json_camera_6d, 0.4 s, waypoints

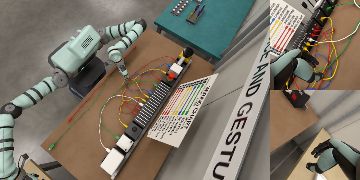R -527 489 778, -13 44 89, 81 57 -17, 24, tips 13 21 104, 18 58 105, 4 58 105. L -78 -101 1043, 3 32 95, -63 -73 26, 25, tips 13 -21 105, 18 -58 106, 3 -58 105. Base. Camera 1025, 6 -37 -93
{"right": {"position": [-0.527, 0.489, 0.778], "rotation": [0.579, -0.694, 0.429, 0.806, 0.567, -0.170], "gripper": 0.024, "thumb": [0.013, 0.021, 0.104], "index": [0.018, 0.058, 0.105], "middle": [0.004, 0.058, 0.105]}, "left": {"position": [-0.078, -0.101, 1.043], "rotation": [-0.777, 0.604, -0.177, -0.629, -0.732, 0.262], "gripper": 0.025, "thumb": [0.013, -0.021, 0.105], "index": [0.018, -0.058, 0.106], "middle": [0.003, -0.058, 0.105]}, "base": [0.000, 0.000, 0.000]}

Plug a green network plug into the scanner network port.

{"right": {"position": [-0.527, 0.485, 0.777], "rotation": [0.574, -0.696, 0.431, 0.809, 0.562, -0.171], "gripper": 0.025, "thumb": [0.012, 0.021, 0.104], "index": [0.018, 0.058, 0.105], "middle": [0.004, 0.059, 0.105]}, "left": {"position": [-0.077, -0.103, 1.043], "rotation": [-0.779, 0.600, -0.179, -0.626, -0.734, 0.262], "gripper": 0.025, "thumb": [0.013, -0.020, 0.105], "index": [0.018, -0.058, 0.105], "middle": [0.003, -0.059, 0.106]}, "base": [-0.063, 0.079, 0.000]}
